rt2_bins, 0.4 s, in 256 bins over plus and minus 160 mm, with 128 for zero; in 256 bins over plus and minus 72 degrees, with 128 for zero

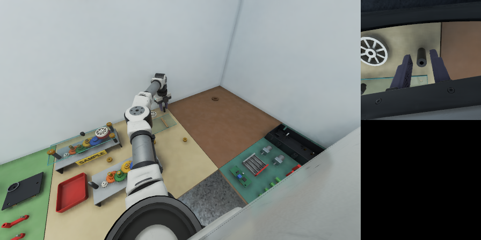R 909 -223 35, 0 0 -100, 25 -97 0, 32. Base. Camera 243 -35 594, 64 -31 -71, -43 -90 0

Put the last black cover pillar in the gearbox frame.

0 129 128 128 128 128 128 255 128 128 128
